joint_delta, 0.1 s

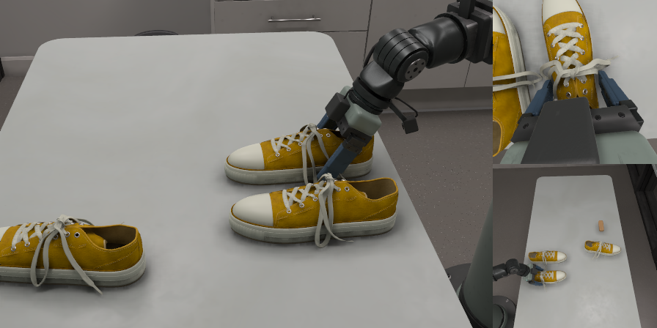R joints -70 86 9 9 -14 -59 28, 303 564 24, 35 36 -86, 72 -69 0, 88. Camera -138 1293 620, 52 -62 -59, -76 -64 1

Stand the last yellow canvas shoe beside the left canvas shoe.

R501500500500502500498506
